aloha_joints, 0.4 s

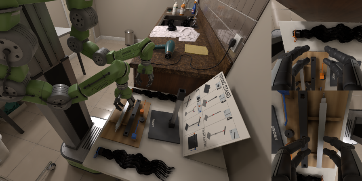R joints -36 -30 69 76 114 149 -31, 373 -12 84, 7 -6 -100, -100 -7 -6, 32, tips 18 -24 146, 18 24 146, -18 24 146, -18 -24 146. L joints -1 -31 83 64 112 157 -67, 439 194 128, 0 0 -100, 100 0 0, 36, tips 18 26 147, 18 -26 147, -18 -26 147, -18 26 147. Torso joints 630. Base. Camera 574 -477 650, -21 73 -65, 96 28 0
[-0.012, -0.544, 1.457, 1.113, 1.959, 2.736, -1.169, 0.29, 0.018, 0.026, 0.147, 0.018, -0.026, 0.147, -0.018, -0.026, 0.147, -0.018, 0.026, 0.147, -0.629, -0.532, 1.201, 1.324, 1.985, 2.594, -0.538, 0.25, 0.018, -0.024, 0.146, 0.018, 0.024, 0.146, -0.018, 0.024, 0.146, -0.018, -0.024, 0.146, 0.630, 0.000, 0.000, 0.000]

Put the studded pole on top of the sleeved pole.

[-0.012, -0.544, 1.457, 1.113, 1.959, 2.736, -1.169, 0.29, 0.018, 0.026, 0.147, 0.018, -0.026, 0.147, -0.018, -0.026, 0.147, -0.018, 0.026, 0.147, -0.584, -0.546, 1.195, 1.341, 2.041, 2.643, -0.523, 0.25, 0.018, -0.024, 0.146, 0.018, 0.024, 0.146, -0.018, 0.023, 0.146, -0.018, -0.024, 0.146, 0.630, 0.000, 0.000, 0.000]
